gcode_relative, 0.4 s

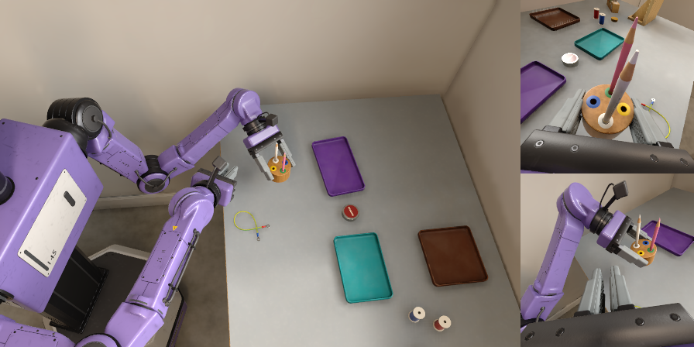R 436 264 212, 13 83 -54, 99 -15 1, 14. L 550 359 112, 65 -56 -52, -65 -76 0, 64. Camera 640 -272 1178, -11 49 -86, 97 24 1

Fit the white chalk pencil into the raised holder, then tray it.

T2 G91 G1 X77.4 Y55.1 Z-9.9 A0.3 B-0.2 C1.9 S54.2
